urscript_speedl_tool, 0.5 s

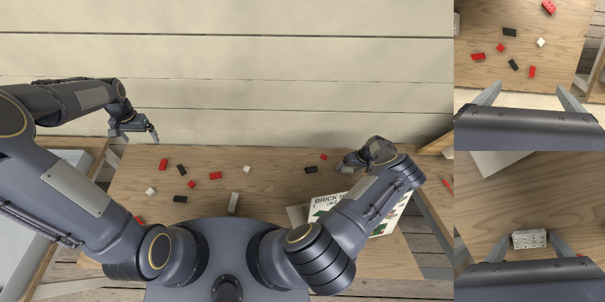R 646 816 421, -1 100 0, -99 -1 14, 82. L -334 527 401, 0 100 0, -100 0 2, 110. Base. Camera 835, 0 83 55, 100 0 0

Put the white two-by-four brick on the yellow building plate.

speedl(in_tool([0.000, 0.000, 0.001, 0.00, 0.00, 0.00]), a=5) # right
rq_move(167) # right
speedl(in_tool([0.000, 0.000, 0.000, 0.00, 0.00, 0.00]), a=5) # left
rq_move(0) # left
set_base([0.000, 0.000, 0.000])
